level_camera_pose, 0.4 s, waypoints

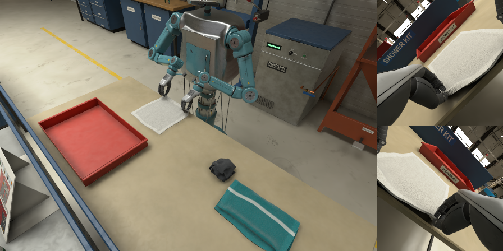R -155 823 1227, -6 100 -6, -74 -9 -66, 1, tips 16 41 122, 21 57 124, 4 57 124. L -6 823 1056, -7 100 -6, 74 9 66, 2, tips 16 -41 122, 21 -58 124, 4 -58 124. Base. Camera 1675, 0 67 74, 100 -1 0
R461706557494600494426491434001t500500500i500500500m500500500 L498706514493600494574509566002t500500500i500500500m500500500 B500500500

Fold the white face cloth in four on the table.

R462706557494600494426491434000t501512496i500491497m500497499 L499706514494600495575508566000t500490496i500509497m500503499
